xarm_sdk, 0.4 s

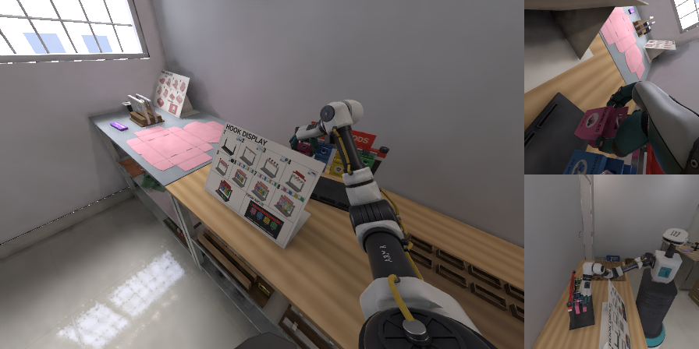R 560 -525 181, 18 -25 -95, 83 56 1, 52, tips 16 13 124, 23 80 126, 7 79 125, -11 43 56, -22 41 51. Base. Head -31 33. Camera 127 -51 539, 65 -43 -62, -51 -86 6
arm.set_servo_cartesian([559.7, -525.2, 181.0, 179.2, 17.9, 123.8])
arm.set_gripper_position(457)
arm.move_thumb(16.0, 13.1, 124.5)
arm.move_index(23.2, 79.9, 125.7)
arm.move_middle(6.8, 79.5, 125.4)
arm.move_ring(-10.5, 42.8, 55.9)
arm.move_little(-22.1, 41.5, 51.0)
base.move(0.0, 0.0, 0.0)
head.move(-30.8, 32.5)

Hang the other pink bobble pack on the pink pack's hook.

arm.set_servo_cartesian([559.1, -525.5, 179.5, 179.2, 17.9, 123.8])
arm.set_gripper_position(473)
arm.move_thumb(16.0, 10.9, 124.4)
arm.move_index(23.3, 81.9, 125.4)
arm.move_middle(6.9, 81.5, 125.5)
arm.move_ring(-10.7, 43.0, 55.7)
arm.move_little(-21.7, 41.4, 50.9)
